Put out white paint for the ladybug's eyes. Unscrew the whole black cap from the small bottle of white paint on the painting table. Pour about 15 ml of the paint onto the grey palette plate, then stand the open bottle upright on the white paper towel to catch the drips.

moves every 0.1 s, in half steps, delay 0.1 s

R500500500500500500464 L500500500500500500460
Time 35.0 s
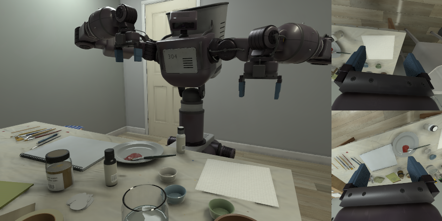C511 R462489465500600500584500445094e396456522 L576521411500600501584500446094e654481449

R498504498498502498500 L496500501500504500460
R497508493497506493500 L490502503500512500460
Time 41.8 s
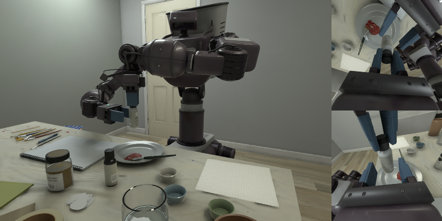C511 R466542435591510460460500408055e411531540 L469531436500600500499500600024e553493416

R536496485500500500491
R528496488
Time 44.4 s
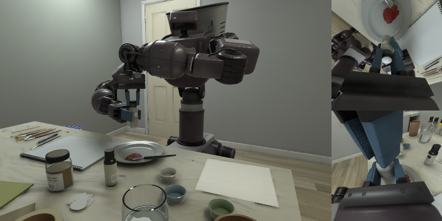C511 R472541432572511431431500428033e409531545 L469531436500600500405500470024e553497417

R498498498500518500500 L500498498502398502500e503486496
R498498500498520498500 L500498500500398500500
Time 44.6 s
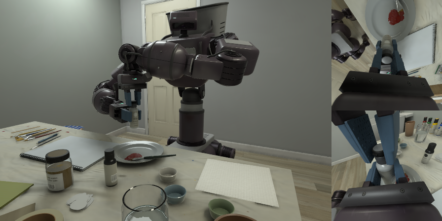C511 R472541431567511427426500432033e407530546 L469530435500600500422500438024e553496417

R498498500498520498500 L500498502500398500500
R498502500500518498500 L500502500500398502500e502500498
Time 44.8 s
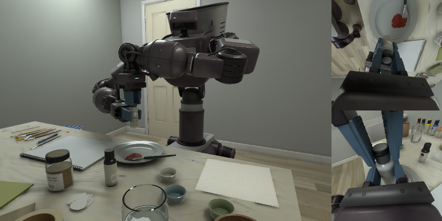C511 R472541432562511422422500438033e406528546 L469530436501600500449500414024e553497417

R501498496500518500500 L500498498500398502500e505486495
R500498498500518500500 L502498500500398502500
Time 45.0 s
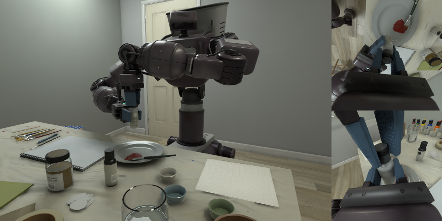C511 R471541431556511418418500443033e403522544 L469530435500600500484500401024e553496417

R500498502500518498500 L500498502500398502500
R498502500500518498500e480448471 L500502500502398502500e500502500
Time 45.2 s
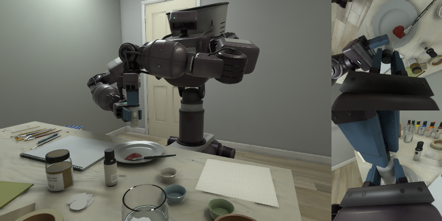C511 R471541431551510414414500449033e400517541 L469530436500600500520500402024e553497417

R496500497500518498500 L498500498502396502500e501488494
R498498498500520500500 L500498500500398502500
